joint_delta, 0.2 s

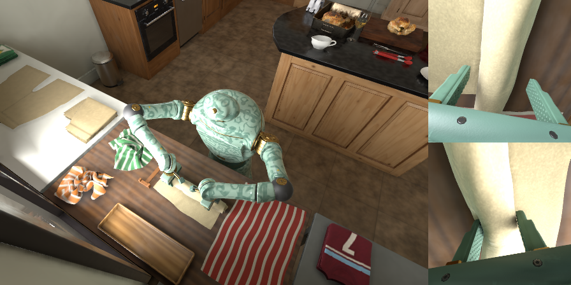R joints 143 29 -118 113 -89 84 -40, 493 -113 833, -5 0 -100, 100 -2 -5, 47. L joints 137 31 -110 107 -91 98 -53, 493 120 847, -18 0 -98, -98 3 18, 82. Torso joints 117. Base. Camera 857 311 1920, -51 -27 -81, -49 87 2

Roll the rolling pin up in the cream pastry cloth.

R473485499424560558398491 L522519495571453437583500 B500500500
